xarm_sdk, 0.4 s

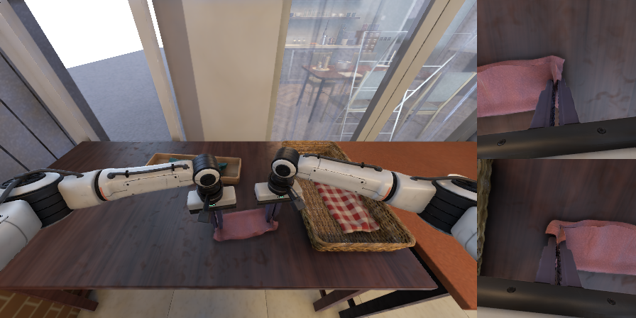R 452 -112 15, 0 3 -100, -15 99 3, 4. L 426 69 14, 0 -3 -100, -14 99 -3, 6. Base. Head 0 40. Camera 154 0 534, 77 0 -64, 0 -100 0
right.set_servo_cartesian([451.7, -111.7, 14.6, 178.5, 0.0, -171.6])
right.set_gripper_position(28)
left.set_servo_cartesian([426.0, 69.0, 14.5, -178.5, -0.1, -171.9])
left.set_gripper_position(43)
base.move(0.0, 0.0, 0.0)
head.move(-0.1, 40.0)

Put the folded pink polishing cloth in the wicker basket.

right.set_servo_cartesian([451.9, -112.5, 22.6, 178.6, -0.1, -171.7])
right.set_gripper_position(27)
left.set_servo_cartesian([425.0, 68.9, 20.5, -178.6, -0.4, -171.9])
left.set_gripper_position(46)
head.move(-0.1, 39.9)
